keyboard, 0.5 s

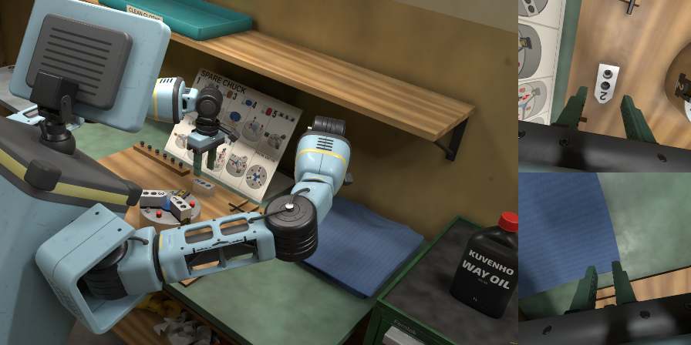R 215 732 1108, 0 100 -1, -68 0 -73, 22. L -70 805 1379, -1 100 0, -59 -1 -81, 47. Base. Camera 893, 6 50 86, 99 -11 0

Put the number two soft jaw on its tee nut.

L> f44 s2 q2
